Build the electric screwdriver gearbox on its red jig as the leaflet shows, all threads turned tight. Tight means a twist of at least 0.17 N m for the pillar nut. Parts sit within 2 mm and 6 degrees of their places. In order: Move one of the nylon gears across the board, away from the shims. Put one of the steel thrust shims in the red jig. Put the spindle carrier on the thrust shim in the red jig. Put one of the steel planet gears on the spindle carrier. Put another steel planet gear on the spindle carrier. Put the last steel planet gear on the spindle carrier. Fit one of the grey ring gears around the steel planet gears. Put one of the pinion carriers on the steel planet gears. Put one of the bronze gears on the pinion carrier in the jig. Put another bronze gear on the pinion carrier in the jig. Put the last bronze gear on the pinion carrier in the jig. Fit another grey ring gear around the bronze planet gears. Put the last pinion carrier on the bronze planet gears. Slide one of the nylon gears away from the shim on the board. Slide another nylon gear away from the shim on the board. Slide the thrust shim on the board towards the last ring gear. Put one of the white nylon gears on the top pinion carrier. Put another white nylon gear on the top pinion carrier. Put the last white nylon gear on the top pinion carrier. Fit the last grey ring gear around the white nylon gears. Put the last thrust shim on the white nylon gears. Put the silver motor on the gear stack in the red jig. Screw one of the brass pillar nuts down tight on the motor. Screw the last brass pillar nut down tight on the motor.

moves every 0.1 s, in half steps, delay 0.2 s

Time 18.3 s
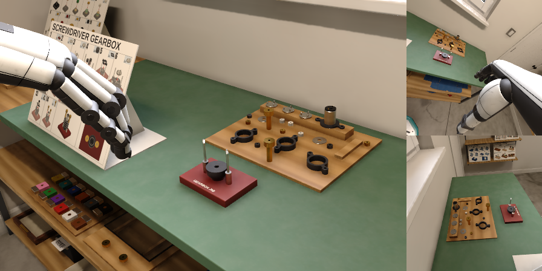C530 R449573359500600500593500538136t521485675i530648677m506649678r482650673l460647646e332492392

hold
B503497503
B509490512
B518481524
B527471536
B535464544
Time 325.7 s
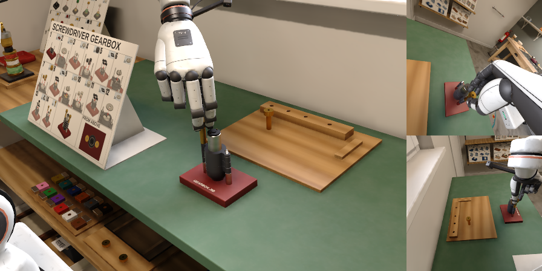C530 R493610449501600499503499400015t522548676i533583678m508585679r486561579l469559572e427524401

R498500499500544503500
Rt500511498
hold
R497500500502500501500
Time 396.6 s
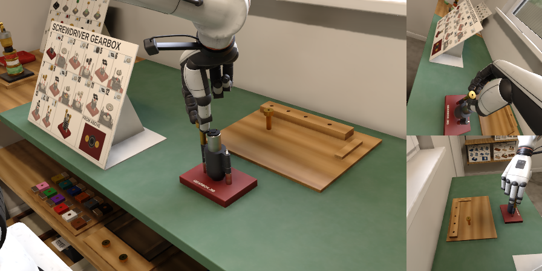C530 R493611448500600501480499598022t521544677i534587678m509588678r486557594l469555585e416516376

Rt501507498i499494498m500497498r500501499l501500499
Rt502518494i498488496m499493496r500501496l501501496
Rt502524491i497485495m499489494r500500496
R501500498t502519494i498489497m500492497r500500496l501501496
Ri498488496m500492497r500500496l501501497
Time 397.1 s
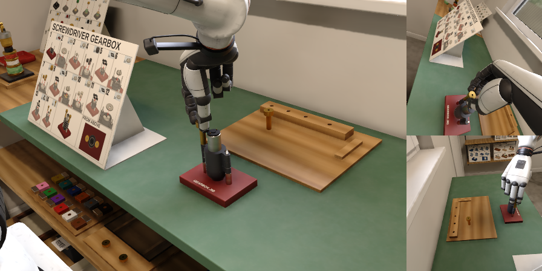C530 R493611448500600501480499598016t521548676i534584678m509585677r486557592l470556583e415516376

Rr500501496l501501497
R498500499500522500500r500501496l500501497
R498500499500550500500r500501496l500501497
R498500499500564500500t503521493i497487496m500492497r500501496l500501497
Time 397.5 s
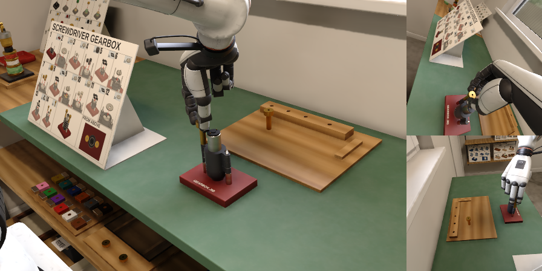C530 R493611448500600501480499598014t521548676i534584678m509584677r486557587l470557578e416516376

R500500497500566497500t505524492i497486496m500490496r500501496l500501497
R500500497500562497500t507527490i496486495m499487494l500501497
R501498498500556497500r499502498
R502500497500550497500t510526491
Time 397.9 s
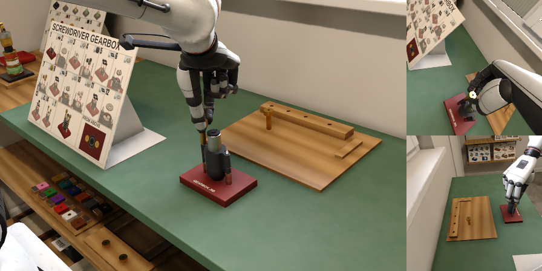C530 R492611448499600501522500598013t518549676i535582678m509585678r486559582l469559574e404516371

R500498497500546497500r499502499
R500498497498544496500t512524492m500488495
R501500498497542498500t513525491i496485494r500501499
R501500498498540499500t514525491
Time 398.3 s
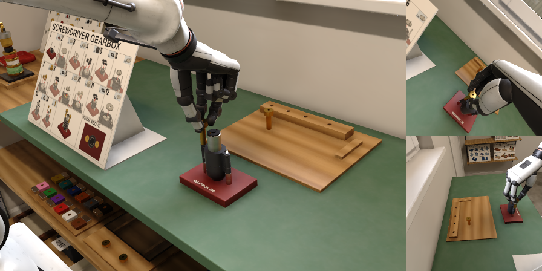C530 R492611448499600501557499582012t515550675i534583678m508584677r486560580l469560573e395516365

R500500497498540499500
R500500497498540499500
R497500500498540499500t515525491i496482494
R496500502498538499500
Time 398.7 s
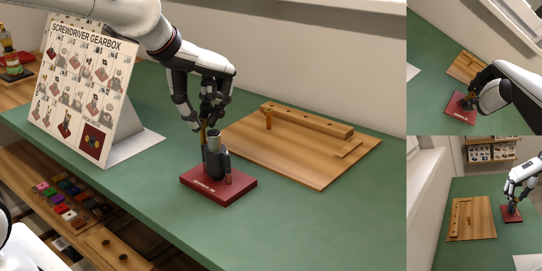C530 R493611448500600501579499562012t515550675i534584678m509583677r486561579l469560572e393517361

R499498502498530499500
R500498500497516500500
R500500500t513526491i496482493m500491496
hold
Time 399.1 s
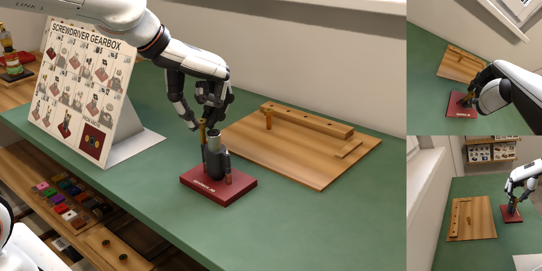C530 R492611448501600501592499539012t518549676i534584679m508582677r486561579l469560572e394517360

hold
Rt507514496i498491497m500495498
Rt499500500i499500500m499500500
Rt500499500i500501500m500501500
Rt500499500i500502500m500501500
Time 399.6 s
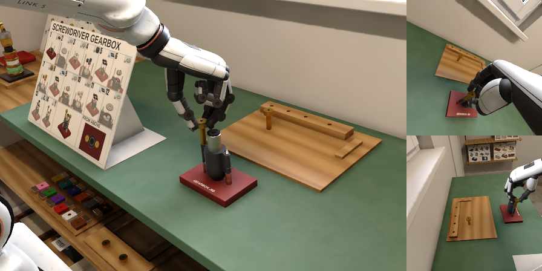C530 R492611448501600500593499538013t518549676i535584679m509583677r486561579l469560572e394517360

Rt501498500i500502500m500502500
Rt501498500i499502500m500503500
Rt503491500i500510499m500510500r500498505l501497503
Rt503493500i499508499m501511500l500498504
Ri499505500m501510501r500496506l501497508
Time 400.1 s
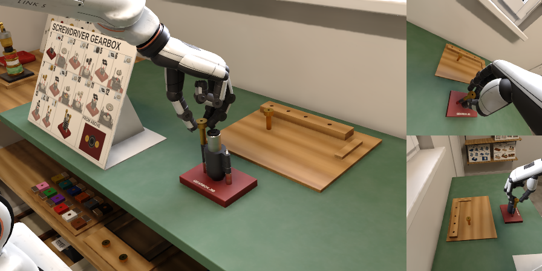C530 R492611448501600500593499537019t518546676i535587679m508585677r486561579l469560572e395517360

Ri499500500m500503501r500499507l500499505
Rm500498501r500499506
Rt501500501r500501505l501500502
Rr500500503l501500502
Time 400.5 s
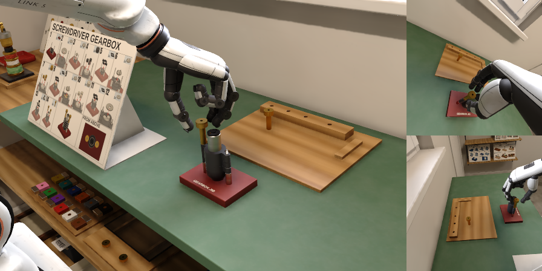C530 R492611448501600500593499537035t520539676i534595678m509597678r486557587l469556580e395517360

Rr500500503l501500502
Rl500500503
R498494499
R498486499
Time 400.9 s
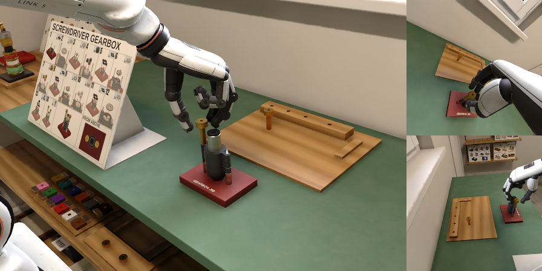C530 R492611448501600500593500537034t521539677i533594678m509594678r486557593l470556582e395517360

R501486498500490500500
R501494498502472501500
R501498498502460501500
R501498498502458501500
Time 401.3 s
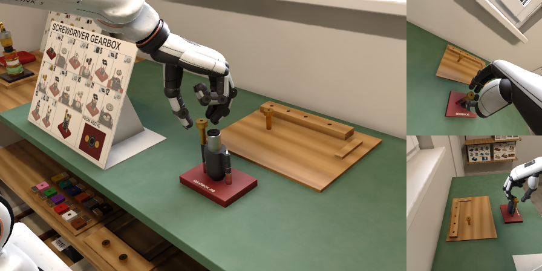C530 R492609448501600500591500543034t521539677i533594678m509594678r486557594l469556584e394517360

R501498498502462501500
R502500497502462501500
R502500497503460500500
R501500498503458500500
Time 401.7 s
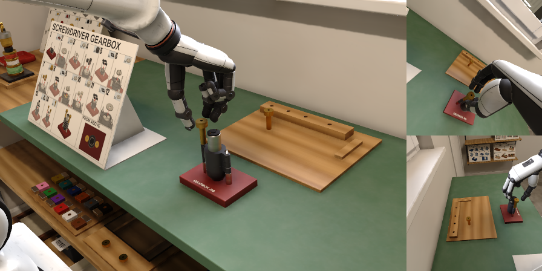C530 R492609448500600500574500568034t521539677i533594678m509594678r486557594l469556584e393517361

R501500498502458501500
R501500498502456501500
R501498498502450501500
R503498500502444501500
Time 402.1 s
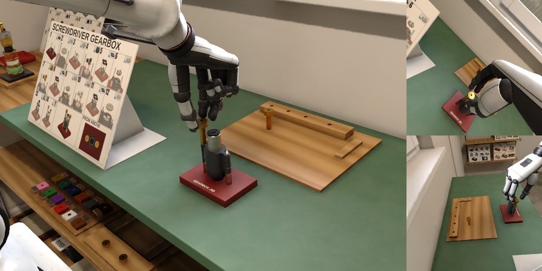C530 R493609448501600500549500587034t521539677i533594678m509594678r486557594l469556584e395516365

R503500500500440503500
R503504500500432503500
R503504500500424503500
R503504500499424504500
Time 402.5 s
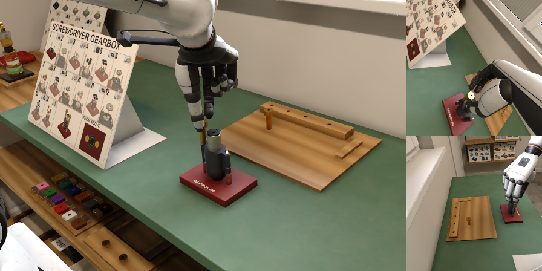C530 R493609448501600501508499600034t521539677i533594678m509594678r486557594l469556584e404516371

R503506500499430504500
R500506500499452504500
hold
hold
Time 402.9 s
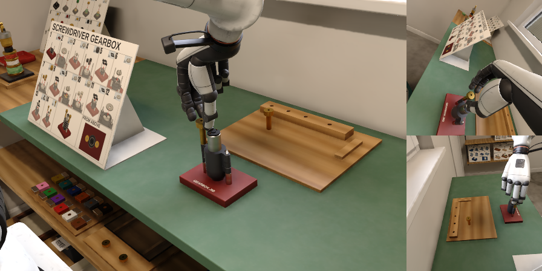C530 R493610448501600501456499590034t521539677i533594678m509594678r486557594l469556584e421517378

hold
R500502497
R500504497500500500500t500504500i500497500m500497500
R500504497t500506500i500495500m500495500
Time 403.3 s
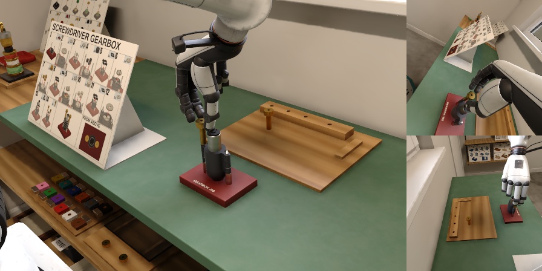C530 R493610448499600501452499588034t521539677i533594678m509594678r486557594l469556584e424518380

Rt500506500i500495500m500494500
Rt500506500i500495500m500494500
Rt500506500i500495500m500494500
Rt500506500i500499500m500494500
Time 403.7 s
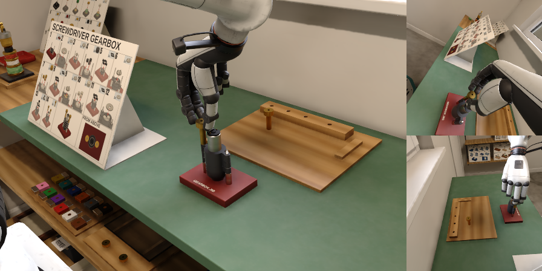C530 R493611448499600501452499588025t521543677i533590678m509589678r486557594l469556584e425518380

Rt500506499m500500499
R498502499t500507498i499496499m500496498
Rt501517494i499490497m499491496r500500496l501500497
Rt503527490i498485495m499486494l501501496
Rt503529489i498485495m499486494r500500496
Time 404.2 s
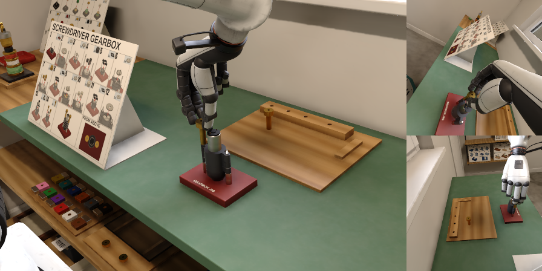C530 R493611448499600501452499588018t521548677i534588678m509586678r486557594l469556584e425518380

Rr500500496l501501496
R498500499500504500500r500500496
R497500498500530500500r500501496l501501497
R497500498500558500500r500501496l500501497
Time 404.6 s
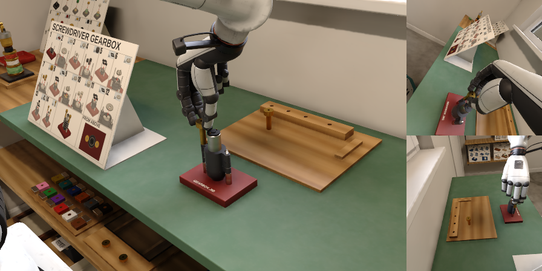C530 R493611448499600501452499588013t521550676i534585678m509583677r486557589l470557580e425518380

R496500499501574498500
R497500498501582498500t507527490r499501496l500501497
R497498498500578497500
R496498499500568497500t511527490i496486495r499501497l500501497
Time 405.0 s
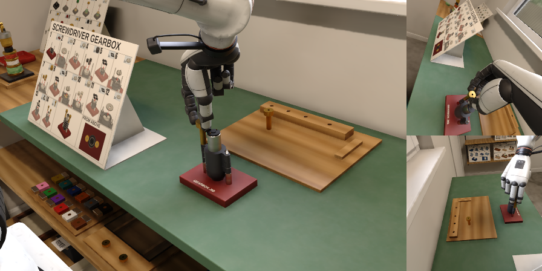C530 R493611448499600500486499599013t517550676i535584678m509584678r486558584l470558576e414516375

R497498500501562496500
R498498499501554496500t515526491m500486494r500502498l500500499
R496498499500550497500t516526491i496485495m500490495
R493498500498544499500
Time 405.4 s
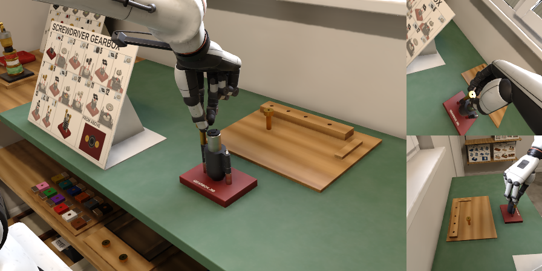C530 R493611448499600501537500593010t513552675i534585678m508582677r486559580l469560573e400516368

R493498500498542499500t517525491i496483494m499492496r500501500
R492498501498542499500
R492498504500540497500t518523492i496480493m500498500
R492498504501540498500
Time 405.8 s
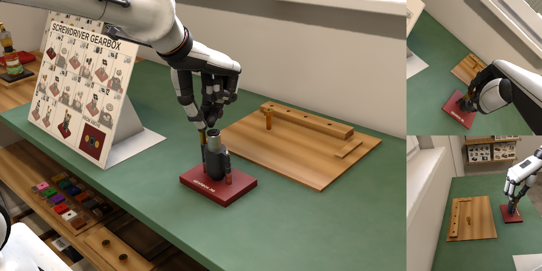C530 R494611447500600500566500575005t514555674i534587679m508576674r486560579l469559572e394517364

R492498504500540500500t521523491i496479492m500499500
R494498505497540500500t520521492i497480493m500496498
R492500507497542500500t509523492i498482494m500494497
R494500508498546499500
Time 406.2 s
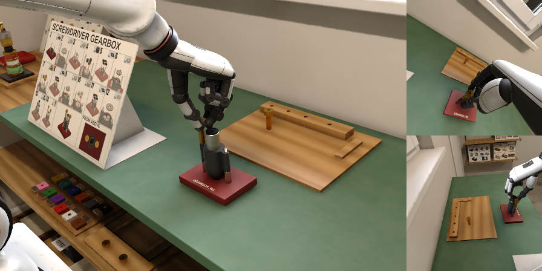C530 R493611447500600501585499552003t515557674i533587679m508575675r486561580l469559572e393517360

R497498508500534497500
Ri497485495m499494498
hold
R500496507t510522492i498488496
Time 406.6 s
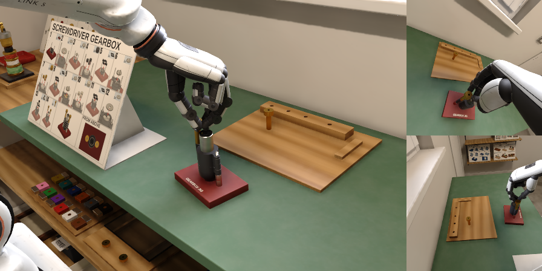C530 R492611447501600501597499525000t514559674i533581677m509575674r486561580l469559572e395517360

Ri498488496
R499496504500500500500t510516494i498492497m500497498r500500501l501499501
Rt509498500i499503499m500508501r500499502l501499502
R498492503t507481503i501513501m500512502r500499508l502496508
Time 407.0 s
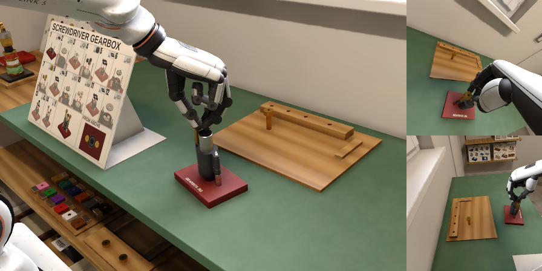C530 R492611447501600500597499524000t513559674i533580677m508575675r486561580l469559572e396517361

R499486504t506478503i501515501m500513502r500497512l501498507
R499480504t508479502i501512501m501514502l500499505
R500478500t506487500r500498505l500500502
R501478498t502498500i500501500r500500502l500500502
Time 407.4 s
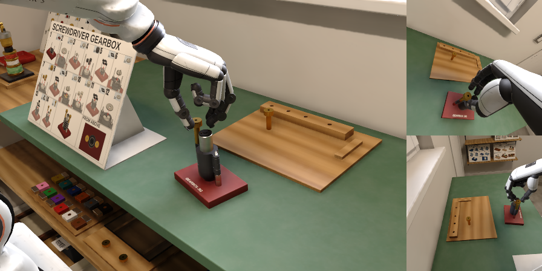C530 R492609448501600500597499524029t519540677i534593678m508588677r486558590l470556580e395517360

R501480498t499503500l500500502
R500486500l500500503
hold
hold
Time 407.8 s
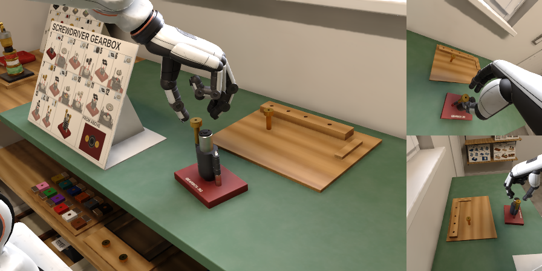C530 R492605448501600500597499524039t522535677i534596678m509596678r486557593l469556582e395517359

R506488505500494500500i500499500m500499500
R513478512500486500500t500502500
R521482523500476500500t500506499i500497499m499497499r500500498l501500499
R524494528502468501500t500501500i500499500m500499500r499500500l501500500
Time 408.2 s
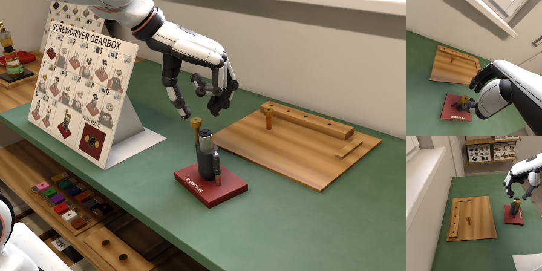C530 R493603449501600500596499527037t522537676i534595678m509595678r486557593l469556584e395517359

R528504533502464501500t500504500i500498500m500498500r500500499l501500499
R531508535502462501500t500498501i500501501m500501501r500500501l500500501
R531510535503464500500r500500501
R532510534503464500500
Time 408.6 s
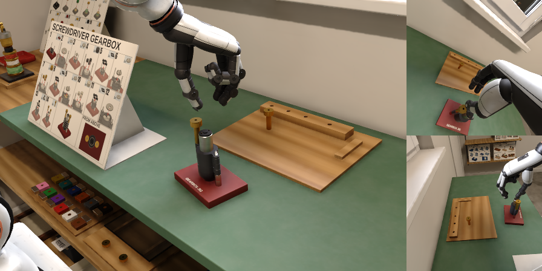C530 R498603455500600499587500550031t522541676i534593678m509593678r486557593l470556584e398516364

R531510532503464500500
R531512532503464500500
R531512532503464500500
R530512534503462500500
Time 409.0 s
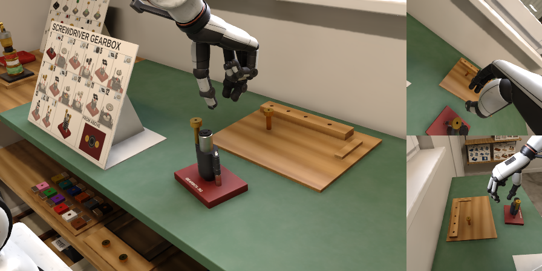C530 R504605462500600499572501569034t522539677i534594678m509594678r486557594l470556585e407516373

R530510534504464501500
R531510535504464501500
R531510532504464501500
R528512533503464500500
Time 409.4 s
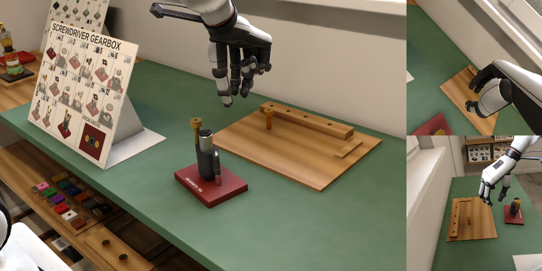C530 R512607471500600499547501588034t522538677i534594678m509594678r486557594l470556585e418517381

R528512533503464500500
R530512534503464500500
R531510532502464501500
R528510533502464501500
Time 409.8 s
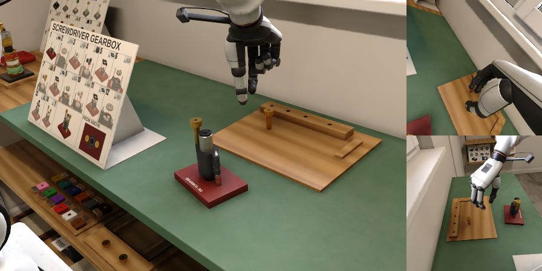C530 R519610478500600500521500598034t522538677i534594678m509594678r486557594l470556585e431521389

R530512534502464501500
R530512534502464501500
R530510534502464501500
R528512533502466501500
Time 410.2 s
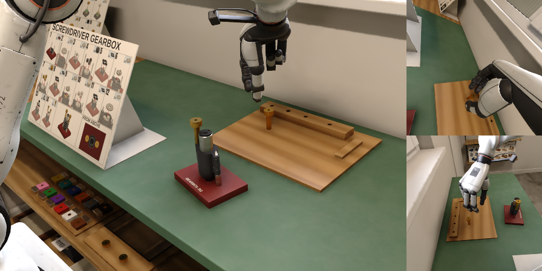C530 R525612485500600500496500600034t522538677i534594678m509594678r486557594l470556585e445530397

R526518532502466501500
R526524529502468501500
R517530520502478501500
R509532511502486501500
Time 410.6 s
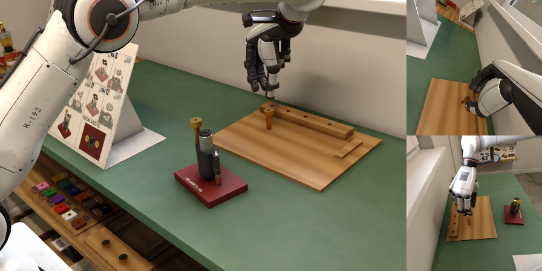C530 R531615492500600500469500595034t522538677i534594678m509594678r486557594l470556585e460544407

R504520505
hold
hold
hold
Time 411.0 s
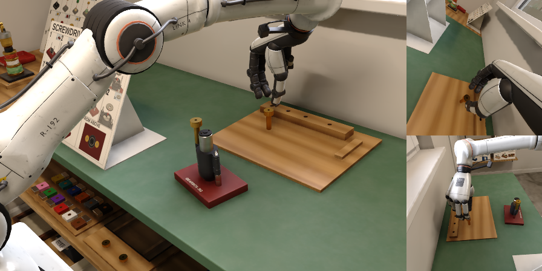C530 R534621496499600501458499591034t522538677i534594678m509594678r486557594l470556585e467555411

R498514499
R497530498
R497538498
R498532499
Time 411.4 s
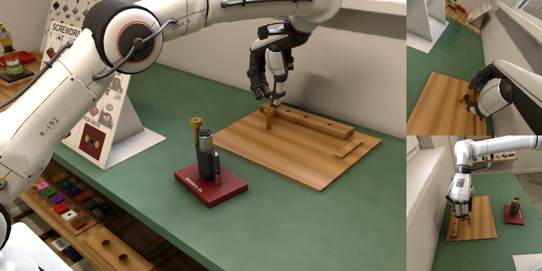C530 R534622496499600501458499591034t522538677i534594678m509594678r486557594l470556585e467555411

R498526499
R498518499
R498506499
hold
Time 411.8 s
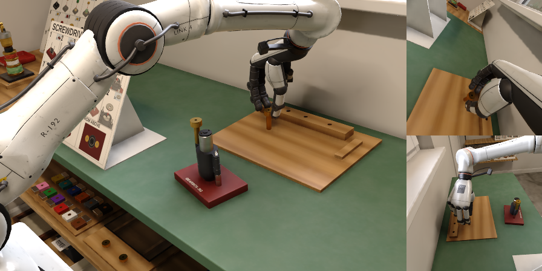C530 R534631496499600501458499591034t522538677i534594678m509594678r486557594l470556585e467555412

hold
Rt500504500i500496500m500497500
Rt500506500i500494500m500495500
Rt500506500i500494500m500494500
Rt500506500i500494500m500494500
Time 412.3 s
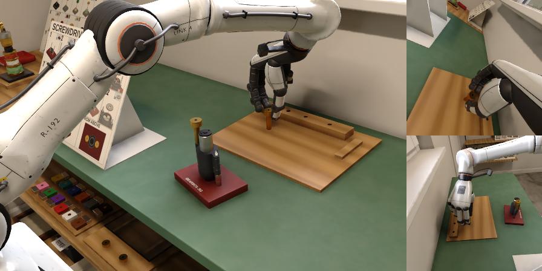C530 R534631496499600501458499591033t522539677i534594678m509594678r486557594l470556585e467555412

Rt500505500i500494500m500494500
Rt500505500i500494500m500494500
Rt500502499i500498499m500499499
Rt500507498i499497499m500498498r500500499l501500499
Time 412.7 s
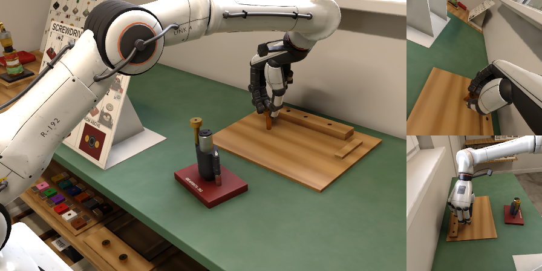C530 R534631496499600501458499591019t522546677i534586678m509587678r486557594l470556585e467555412

R500500497t501512496i499496498m500496497r500500496l501500496
Rt501514496i499494498m500494498
R498496499r500500496l501501496
R498490499i499493498r500500496l501501496
